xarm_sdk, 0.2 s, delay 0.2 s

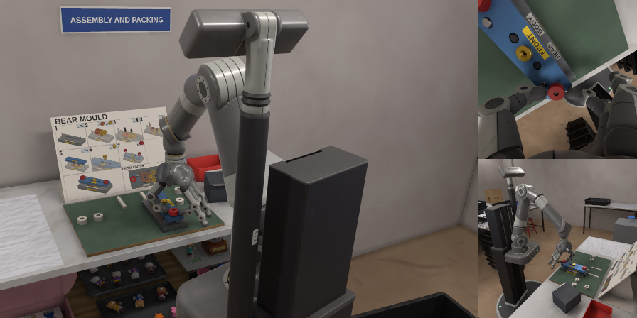R 467 -49 66, 0 0 -100, -77 -64 0, 33, tips 0 -30 158, 30 102 173, 0 26 160, -30 103 173. Base. Camera -639 729 812, 67 -63 -38, -66 -75 6
arm.set_servo_cartesian([467.2, -49.1, 66.3, 179.9, 0.2, -50.5])
arm.set_gripper_position(184)
arm.move_thumb(0.0, -30.5, 158.2)
arm.move_index(30.3, 102.0, 173.1)
arm.move_middle(0.0, 25.8, 160.1)
arm.move_ring(-30.3, 103.2, 172.9)
base.move(0.0, 0.0, 0.0)

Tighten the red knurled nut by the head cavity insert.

arm.set_servo_cartesian([468.8, -50.0, 67.1, 180.3, 0.0, -3.3])
arm.set_gripper_position(197)
arm.move_thumb(0.0, -30.4, 157.2)
arm.move_index(30.3, 119.6, 161.1)
arm.move_middle(0.0, 27.8, 160.1)
arm.move_ring(-30.3, 120.0, 161.0)
